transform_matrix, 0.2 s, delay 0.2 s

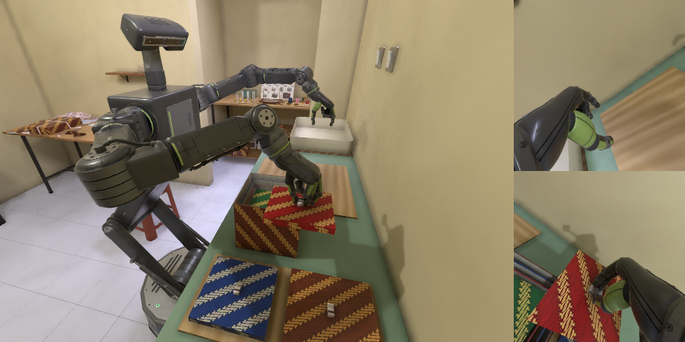R 561 -238 245, 2 -2 -100, 100 2 2, 9, tips 15 34 124, 24 58 126, 6 58 125, -9 40 59, -21 38 54. L 603 350 280, 1 0 -100, -100 -1 -1, 43, tips 15 -7 125, 15 -86 126, 6 -44 75, -10 -40 66, -21 -39 60. Base. Camera 574 -729 581, -22 85 -47, 97 25 0
right matrix: -0.020 1.000 0.017 0.561 1.000 0.021 -0.020 -0.238 -0.020 0.016 -1.000 0.245; gripper: 0.009; thumb: 0.015 0.034 0.124; index: 0.024 0.058 0.126; middle: 0.006 0.058 0.125; ring: -0.009 0.040 0.059; little: -0.021 0.038 0.054
left matrix: 0.006 -1.000 0.005 0.603 -1.000 -0.006 0.000 0.350 0.000 -0.005 -1.000 0.280; gripper: 0.043; thumb: 0.015 -0.007 0.125; index: 0.015 -0.086 0.126; middle: 0.006 -0.044 0.075; ring: -0.010 -0.040 0.066; little: -0.021 -0.039 0.060
base: 0.000 0.000 0.000

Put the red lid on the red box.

right matrix: -0.027 0.999 0.030 0.506 0.999 0.028 -0.033 -0.163 -0.034 0.030 -0.999 0.268; gripper: 0.000; thumb: 0.017 0.050 0.119; index: 0.022 0.051 0.124; middle: 0.006 0.053 0.122; ring: -0.010 0.040 0.059
left gripper: 0.042; ring: -0.010 -0.040 0.067
